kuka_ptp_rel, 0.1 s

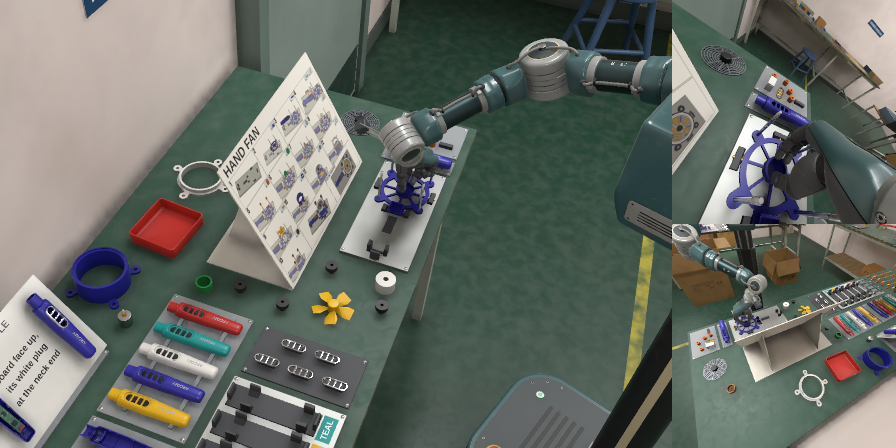R joints 71 5 -101 65 57 -101 149, 555 -5 787, 1 3 -100, 13 -99 -3, 16, tips 15 30 125, 23 61 125, 7 62 125, -10 40 66, -21 39 59. Torso joints 707. Base. Camera -100 1110 1963, 42 -55 -72, -76 -64 5

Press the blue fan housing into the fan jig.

PTP_REL {A1 0.31, A2 0.26, A3 0.26, A4 0.69, A5 0.13, A6 -0.50, A7 0.13}
GRIP(18.8)
SET_index({index_x 0.1, index_y 1.1, index_z 0.1})
SET_middle({middle_x -0.4, middle_y 1.6, middle_z 0.4})
